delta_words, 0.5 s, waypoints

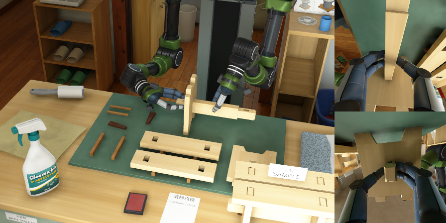R 70 958 1408, 95 21 -23, 24 0 97, 20, tips 0 -18 146, 12 19 147, -12 19 147. L 197 946 1378, -32 94 11, -25 3 -97, 16, tips 0 17 145, 12 -16 146, -12 -16 146. Base. Camera 1058, 1 58 82, 100 -2 0

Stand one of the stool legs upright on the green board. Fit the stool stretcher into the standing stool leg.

R right 0 close 19t500529484i500476490m500475490 L right 0 close 13t500499500i500501500m500501500 B500500500
